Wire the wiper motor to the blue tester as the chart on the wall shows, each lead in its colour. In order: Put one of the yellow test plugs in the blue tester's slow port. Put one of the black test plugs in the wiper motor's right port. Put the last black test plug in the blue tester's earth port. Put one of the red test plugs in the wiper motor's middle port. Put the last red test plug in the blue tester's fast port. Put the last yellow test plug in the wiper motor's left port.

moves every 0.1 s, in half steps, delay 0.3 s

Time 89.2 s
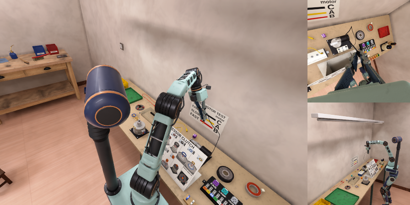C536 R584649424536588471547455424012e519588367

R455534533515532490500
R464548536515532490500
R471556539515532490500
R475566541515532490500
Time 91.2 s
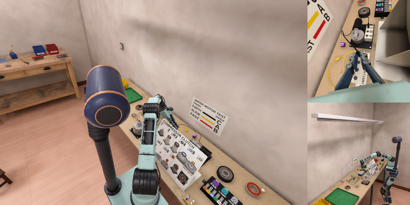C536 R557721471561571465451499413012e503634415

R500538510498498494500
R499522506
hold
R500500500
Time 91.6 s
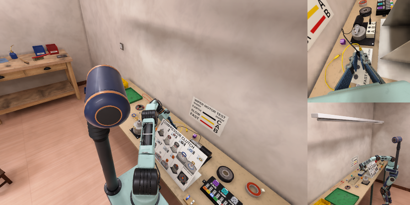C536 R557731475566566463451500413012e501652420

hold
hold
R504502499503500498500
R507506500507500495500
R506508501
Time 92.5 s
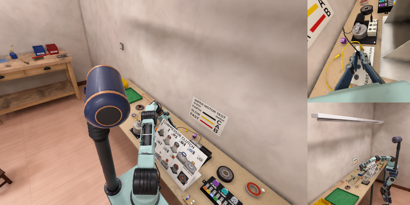C536 R558734475568565465451504413012e500654420

R500514500
R500510500
hold
hold
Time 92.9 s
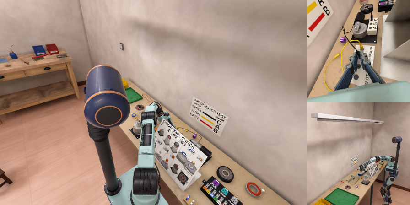C536 R558736475568565465451504413012e500656420

R500514500
R500522500
R500528500
R500528500
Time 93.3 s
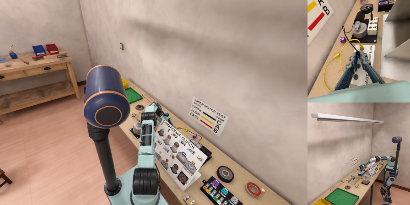C536 R558737475568564465451504413012e500657420

R500536500
R502540499
R502534499
hold
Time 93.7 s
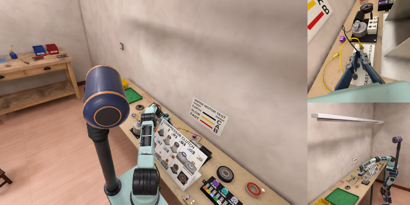C536 R558739475569563465451505413012e500659421

hold
R502538499
R502542499
R502544499
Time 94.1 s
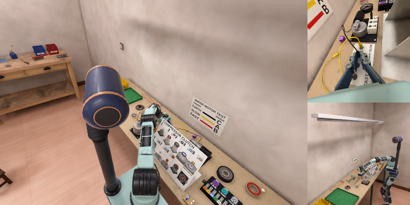C536 R558740475569563465451505413012e500661421

hold
hold
R502532499
R502520499
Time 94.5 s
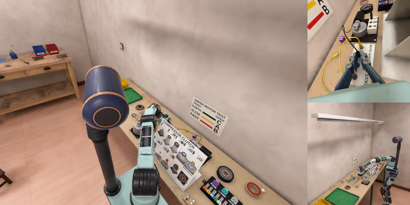C536 R558740475570562464451505413012e500662421

R502508499
R502498499
R502496499
hold
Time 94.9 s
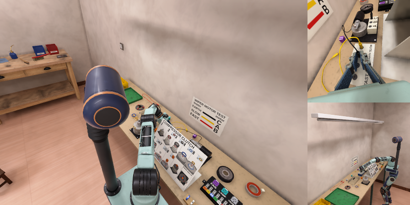C536 R558740475569563465451505413012e500661421

hold
R500496500502502499511
hold
R500498500500500500500
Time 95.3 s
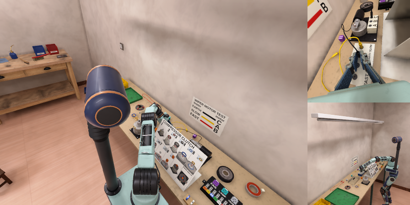C536 R558740475568565465451504413012e500658421

R500502500
R497494502
R487478506
R481466511500500500507
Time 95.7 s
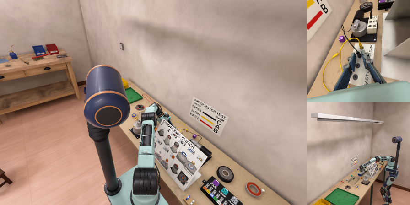C536 R558739475568565465451504413023e500658420

R479458512
R476450511
R470440513
R468440517
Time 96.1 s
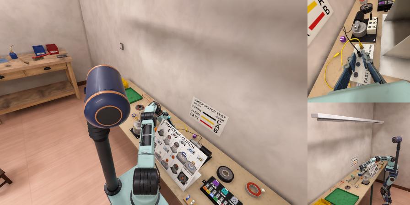C536 R556735477567565465451504413024e499656420

R474452515
R486470507
R494488502
hold
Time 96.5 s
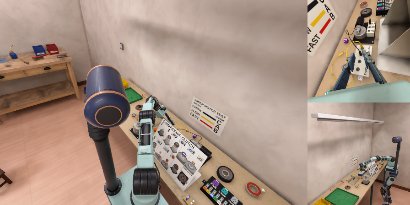C536 R549722480567565465451504413030e496653420

hold
hold
B500501500
B499503500
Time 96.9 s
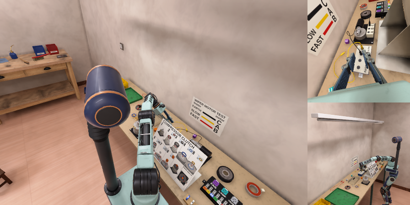C536 R547718481567565465451504413030e496653420

B499507500
B498510500
B498514500
R500500500 B497517500
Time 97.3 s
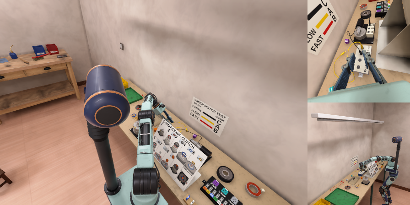C536 R547718481567565465451504413030e495653420

B496521500
B496523500
B496526500
B495528500
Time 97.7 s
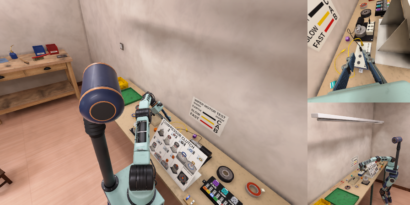C536 R542718486567565465451504413030e491653424

B495531500
B494532500
B494535500
B494536500
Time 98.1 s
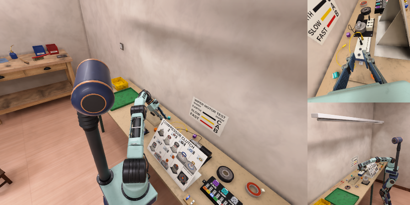C536 R533718494567565465451504413030e482653432

B494537501
B493537501
B493539500
B494538500
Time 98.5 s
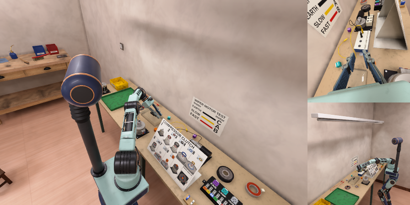C536 R521718504567565465451504413030e471653442

B494537500
B494537500
B493537500
B494536500
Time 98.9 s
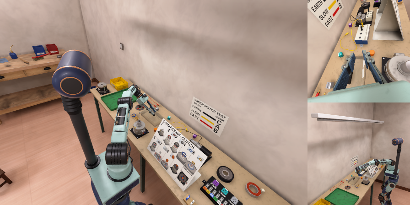C536 R508718516567565465451504413030e458653454

B494534500
B494532500
B495530500
B496528500
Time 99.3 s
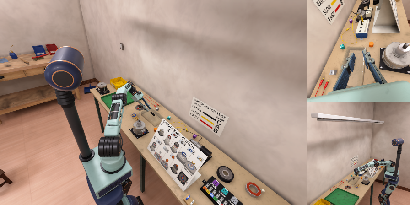C536 R497718525567565465451504413030e446653465

B496525500
B496522500
B496519500
B497516500
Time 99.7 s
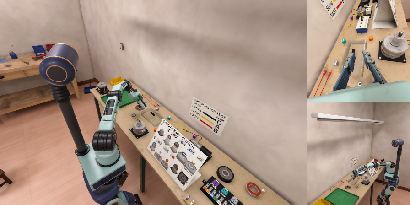C536 R486718536567565465451504413030e436653474

B498512500
B499509500
B499506500
hold
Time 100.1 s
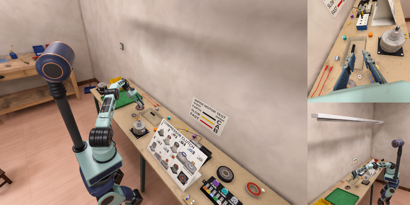C536 R480718541567565465451504413030e429653480

B500502500
B501503500
B501507500
B502510500
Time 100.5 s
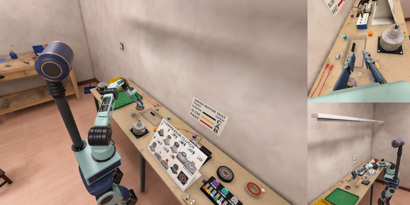C536 R478718542567565465451504413030e427653482

B502513500
B502515500
B503517500
B504520500
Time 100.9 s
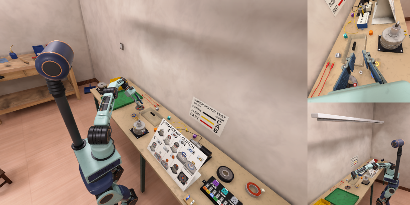C536 R477718545567565465451504413030e426653484

B504522500
B504525500
B504527500
B505529500
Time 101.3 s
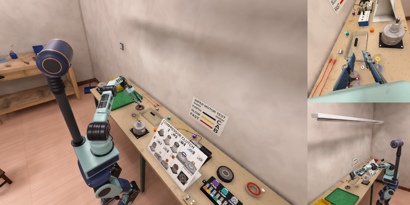C536 R473718553567565465451504413030e422653491

B505530500
B506532500
B506534500
B506535500
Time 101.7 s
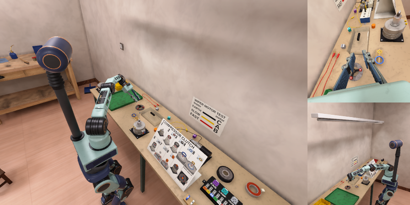C536 R467718564567565465451504413030e416653501

B506536500
B506537500
B507538500
B507539499
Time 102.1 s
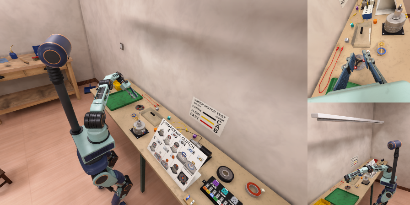C536 R460718577567565465451504413030e409653514

B507539499
B506539500
B506539500
B507539500
